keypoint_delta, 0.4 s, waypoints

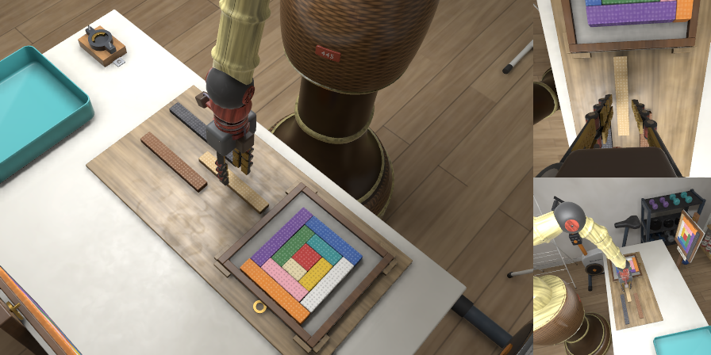R -39 1027 635, 0 100 0, -69 0 -72, 39. Base. Camera 1093, 3 86 52, 100 -3 0

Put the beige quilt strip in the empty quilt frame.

R501528500499501498499501498 B500500500
